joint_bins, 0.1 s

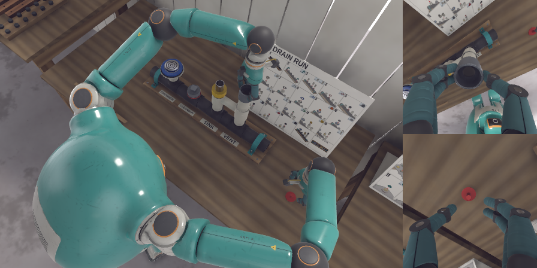R joints 123 81 -105 96 103 -69 -26, 543 -328 78, 1 1 -100, 47 88 1, 49, tips 0 -34 145, 12 33 146, -12 33 147. L joints 141 41 -82 72 -67 100 -45, 539 11 303, 1 1 -100, -32 -95 -1, 40, tips 0 28 144, 12 -29 146, -12 -30 146. Torso joints 354. Base. Camera 89 -367 1101, 26 37 -89, 83 -56 1

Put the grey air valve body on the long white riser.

128 128 128 128 128 128 128 101 128 128 128 128 128 128 128 128 128 128 128 128 127 128 128 128 13 128 144 136 128 115 133 128 115 133 128 128 128 128
